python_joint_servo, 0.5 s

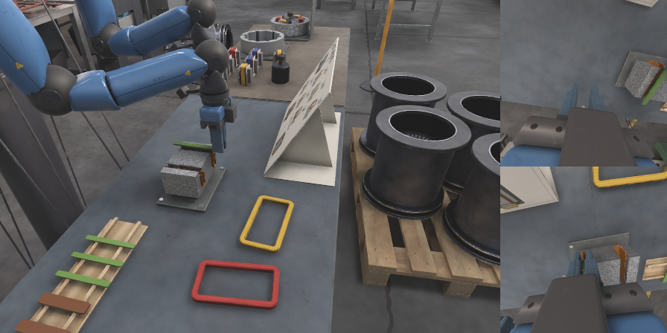R joints -24 12 89 0 -101 32, 471 -41 116, -1 -1 -100, -13 -99 1, 11. L joints -11 -1 113 0 -113 4, 413 149 166, 0 0 -100, -13 -99 0, 25. Torso joints 800. Base. Camera 640 -744 583, -10 79 -60, 99 11 -3
right.servo_j([-0.420, 0.207, 1.551, -0.001, -1.766, 0.553])
right.gripper.move(0.011)
left.servo_j([-0.199, -0.012, 1.979, 0.002, -1.970, 0.065])
left.gripper.move(0.025)
torso.move(0.800)
base.move(0.000, 0.000, 0.000)

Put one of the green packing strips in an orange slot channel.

right.servo_j([-0.419, 0.206, 1.503, 0.001, -1.712, 0.553])
right.gripper.move(0.000)
